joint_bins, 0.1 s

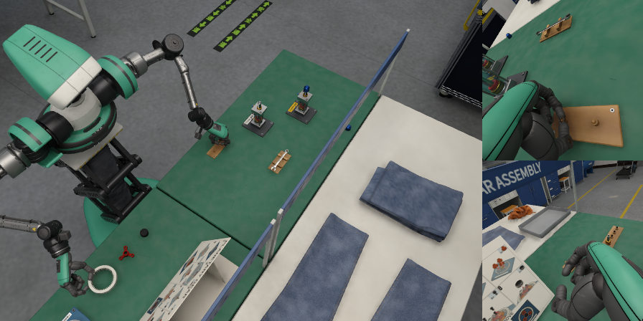R joints 98 95 -91 120 40 -58 127, 532 -442 272, 69 27 -67, 35 -94 -1, 6, tips 17 32 106, 18 62 108, 7 43 74, -9 40 66, -22 39 59. L joints 38 86 -65 118 28 -55 89, 420 401 6, 0 -1 -100, -86 -50 0, 0, tips 18 -34 106, 19 -56 108, 6 -44 69, -10 -40 61, -21 -39 56. Torso joints 270. Base. Camera 1123 -467 1574, -30 45 -84, 82 57 2

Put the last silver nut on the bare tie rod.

128 128 128 128 128 128 128 17 128 128 128 128 128 128 128 128 128 128 128 128 128 128 128 128 128 128 128 128 128 128 0 128 128 128 128 128 128 128 128 128 128 128 128 128 128 128 128 128 128 128
